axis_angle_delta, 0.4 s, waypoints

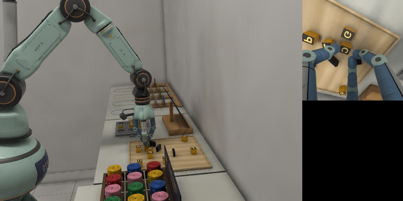R 451 72 849, 0 0 -100, 8 100 0, 19, tips 0 -35 147, 8 4 147, -7 3 147. Base. Camera 404 -1138 1326, 6 96 -25, 99 -8 -6

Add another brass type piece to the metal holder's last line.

position: 0.2 -0.1 -1.9; gripper: 1.8; thumb: 0.0 0.1 0.0; index: -0.1 0.0 0.0; middle: 0.1 0.0 0.0
base: 0.0 0.0 0.0
